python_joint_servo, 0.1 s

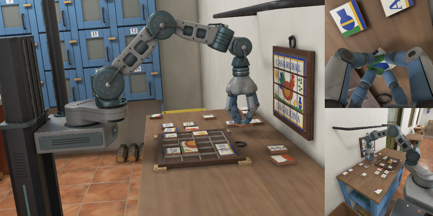R joints 40 -43 40 77 0 63 73, 657 -85 874, 1 0 -100, 34 -94 0, 29, tips 0 -24 158, 27 0 158, 0 25 158, -22 0 156. Torso joints 540. Base. Camera 354 -1337 1224, 1 97 -22, 100 -3 -8
arm.servo_j([0.700, -0.749, 0.694, 1.336, 0.003, 1.105, 1.266])
arm.gripper.move(0.029)
arm.move_thumb(0.000, -0.024, 0.158)
arm.move_index(0.027, 0.000, 0.158)
arm.move_middle(0.000, 0.025, 0.158)
arm.move_ring(-0.022, 0.000, 0.156)
torso.move(0.540)
base.move(0.000, 0.000, 0.000)

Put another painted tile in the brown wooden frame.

arm.servo_j([0.875, -0.918, 0.587, 1.499, 0.003, 1.058, 0.894])
arm.gripper.move(0.014)
arm.move_thumb(0.000, -0.011, 0.152)
arm.move_index(0.007, 0.000, 0.149)
arm.move_middle(0.000, 0.005, 0.148)
arm.move_ring(-0.006, 0.000, 0.149)
